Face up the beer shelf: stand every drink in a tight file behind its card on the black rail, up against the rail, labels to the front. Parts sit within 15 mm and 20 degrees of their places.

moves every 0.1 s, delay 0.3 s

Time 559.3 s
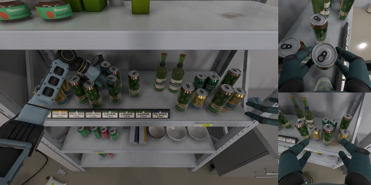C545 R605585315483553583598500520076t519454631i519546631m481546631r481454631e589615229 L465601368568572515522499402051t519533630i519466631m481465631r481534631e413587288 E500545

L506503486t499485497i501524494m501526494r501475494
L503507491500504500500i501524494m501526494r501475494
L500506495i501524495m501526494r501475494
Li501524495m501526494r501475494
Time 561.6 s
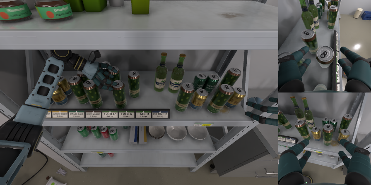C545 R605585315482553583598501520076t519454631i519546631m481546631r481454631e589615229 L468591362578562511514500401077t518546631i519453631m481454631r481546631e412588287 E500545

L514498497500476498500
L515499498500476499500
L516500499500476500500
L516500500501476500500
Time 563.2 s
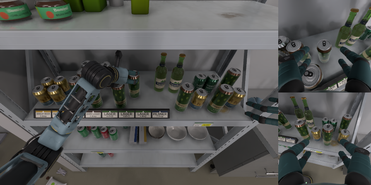C545 R605585315482553583598501520076t519454631i519546631m481546631r481454631e589615229 L486588366531556576593500462076t518546631i519454631m481454631r481546631e424602281 E500545

hold
L499500499
L500502503499500500500
L502505509497500501500
L505511517494500502500
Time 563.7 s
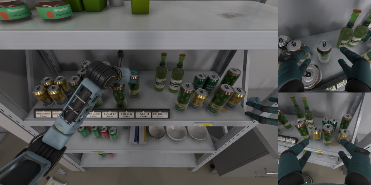C545 R605585315482553583598501520076t519454631i519546631m481546631r481454631e589615229 L487588367529557577594500465076t518546631i519454631m481454631r481546631e425602282 E500545

L508517524491500503500
L509523528490500504500
L509527527491500504500
L507527522493500503500
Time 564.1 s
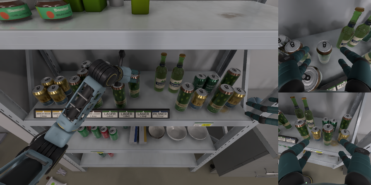C545 R605585315482553583598501520076t519454631i519546631m481546631r481454631e589615230 L487589369528558576594500465076t518546631i519454631m481454631r481546631e427601283 E500545

L504523514495500502500
L501517507
hold
L499503500
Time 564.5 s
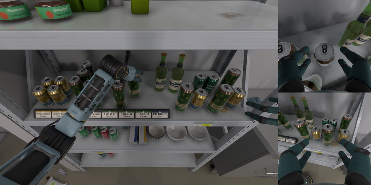C545 R605585315482553583598501520076t519454631i519546631m481546631r481454631e589615229 L491599379525569568594500465076t518546631i519454631m481454631r481546631e433596288 E500545

hold
hold
hold
hold
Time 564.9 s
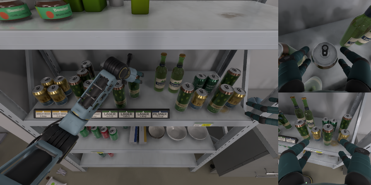C545 R605585315482553583598501520076t519454631i519546631m481546631r481454631e589615229 L491603381524570567594500466076t518546631i519454631m481454631r481546631e435596289 E500545

hold
L497500499
hold
hold
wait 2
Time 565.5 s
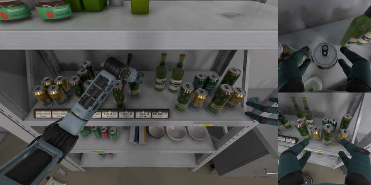C545 R605585315482553583598501520076t519454631i519546631m481546631r481454631e589615229 L491603381524570567594500465076t518546631i519454631m481454631r481546631e435596288 E500545

Lt500487500i500512500m500512500r500488500
hold
Lt500487500i500512500m500512500r500488500
Lt500499500i500501500m500501500r500499500
Lt500494499i500510499m500511499r500490499
L498499499t500487498i500521496m500522496r500479496
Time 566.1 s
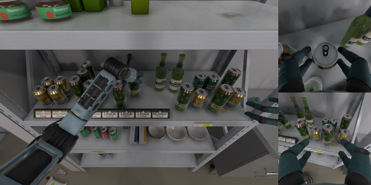C545 R605585315482553583598501520076t519454631i519546631m481546631r481454631e589615229 L491603381524570567594500466066t518540631i519458631m481458631r481542631e435596288 E500545

Lt500482497i500526494m500527494r500473494
Lt500483497
L499498499499500500500
L499496499
L499493499499500500500
L498491498499500500500
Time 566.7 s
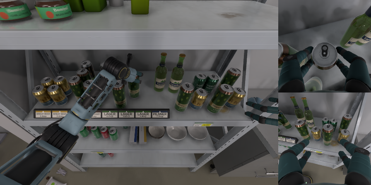C545 R605585315482553583598501520076t519454631i519546631m481546631r481454631e589615229 L491603381524570567594500465054t519535631i519465631m481464631r481536631e435596288 E500545

L499490497
L499493497
L499494497
hold
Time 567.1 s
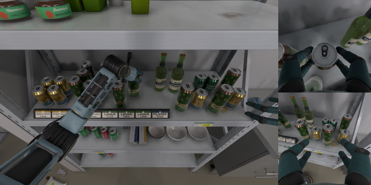C545 R605585315482553583598501520076t519454631i519546631m481546631r481454631e589615229 L491602381524572565594500466054t519535631i519465631m481464631r481535631e436595289 E500545

hold
hold
L503498502500497500500e504493505
L508498506499493500500
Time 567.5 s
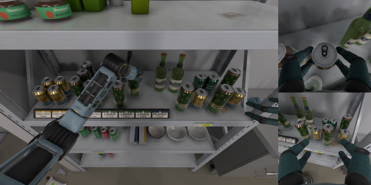C545 R605585315482553583598501520076t519454631i519546631m481546631r481454631e589615229 L491601381524572565594500465054t519535631i519465631m481464631r481535631e436594289 E500545

L515497510500488500500
L520498513500484500500
L524498517500481500500
L526498518500479500500
L523498515501481500500
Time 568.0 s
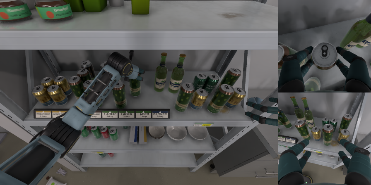C545 R605585315483553583598500520076t519454631i519546631m481546631r481454631e589615229 L494601383520573566596499472054t519535631i519465631m481464631r481535631e439592291 E500545

L518499511501485500500
L510503505501491500500
L505505501501495500500
L500505498
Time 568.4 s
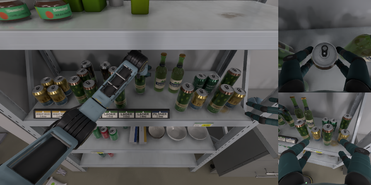C545 R605585315483553583598500520076t519454631i519546631m481546631r481454631e589615229 L500601389506573568600499492054t519535631i519465631m481464631r481535631e453583294 E500545

L499502498
hold
hold
hold
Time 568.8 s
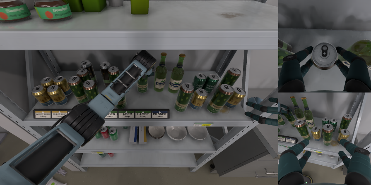C545 R605585315482553583598501520076t519454631i519546631m481546631r481454631e589615229 L504603392498572569600500503054t519535631i519465631m481464631r481535631e458579295 E500545

hold
Lt500492499i500512498m500513498r500487498
Lt500499500i500501500m500501500r500500501
Lt500502500i500498500m500498500r500502500
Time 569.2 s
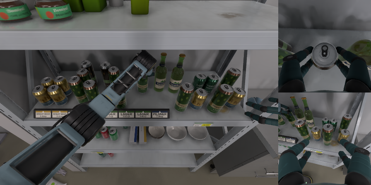C545 R605585315482553583598501520076t519454631i519546631m481546631r481454631e589615229 L504603392498572569600500503054t519535631i519465631m481464631r481535631e459579295 E500545

Lt500504500i500496500m500496500r500504500
L498499499t500510500i500490500m500490500r500510499
L498497499t500511500i500490500m500490500r500511499
L498489495502500500500t500507500i500493500m500494500r500507500
L497481491505500500500t500502500
L492471481509500500500r500499500
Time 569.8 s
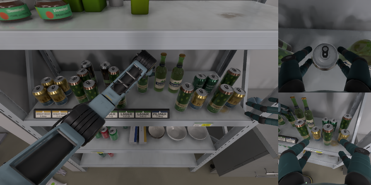C545 R605585315482553583598501520076t519454631i519546631m481546631r481454631e589615229 L504603392498572569600500503063t519540631i519461631m481460631r481540631e459579295 E500545

L485465472513500500500r500499500
L473468463514499501500e461533490
L460476458513498501500e454534487
L447486463508495501500e453529485
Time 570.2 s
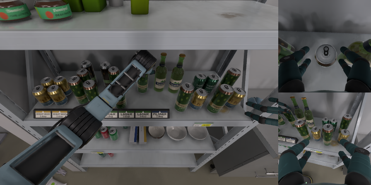C545 R605585315482553583598501520076t519454631i519546631m481546631r481454631e589615229 L503596389498568574600500503076t519547631i519454631m481454631r481547631e456582294 E500545

L440494471504492501500e457522485
L437497486501488501500e466512489
L440499497500485501500e475505494
L451499504500486500500
